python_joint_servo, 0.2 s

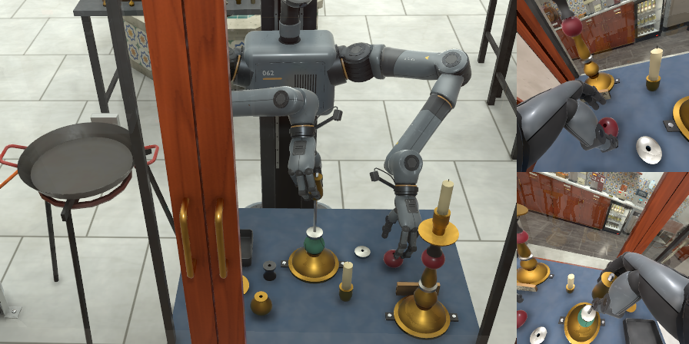R joints 89 37 -56 81 -122 86 -96, 633 54 274, 11 29 -95, 94 -35 0, 29, tips 17 23 123, 25 67 124, 6 69 124, -13 42 56. L joints 80 85 -102 114 44 -37 103, 629 268 77, 11 -30 -95, -94 -35 0, 66, tips 16 -5 124, 27 -88 125, 6 -88 124, -13 -40 66. Torso joints 521. Base. Camera 1890 -47 1314, -79 -3 -61, -1 100 -3
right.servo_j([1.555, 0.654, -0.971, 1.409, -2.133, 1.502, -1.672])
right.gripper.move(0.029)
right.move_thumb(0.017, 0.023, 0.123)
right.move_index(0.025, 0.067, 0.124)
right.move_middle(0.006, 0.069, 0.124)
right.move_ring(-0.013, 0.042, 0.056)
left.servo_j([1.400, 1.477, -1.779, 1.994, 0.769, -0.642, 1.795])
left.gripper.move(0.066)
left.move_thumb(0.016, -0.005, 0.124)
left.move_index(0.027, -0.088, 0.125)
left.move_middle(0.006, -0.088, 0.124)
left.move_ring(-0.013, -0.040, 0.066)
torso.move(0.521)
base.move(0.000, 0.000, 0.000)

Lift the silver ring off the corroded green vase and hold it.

right.servo_j([1.646, 0.652, -0.937, 1.334, -2.075, 1.556, -1.733])
right.gripper.move(0.014)
right.move_thumb(0.018, 0.038, 0.120)
right.move_index(0.025, 0.063, 0.123)
right.move_middle(0.006, 0.063, 0.122)
left.servo_j([1.435, 1.479, -1.761, 2.036, 0.809, -0.698, 1.787])
left.gripper.move(0.067)
left.move_thumb(0.016, -0.004, 0.124)
left.move_index(0.028, -0.087, 0.125)
left.move_middle(0.006, -0.087, 0.124)
torso.move(0.520)
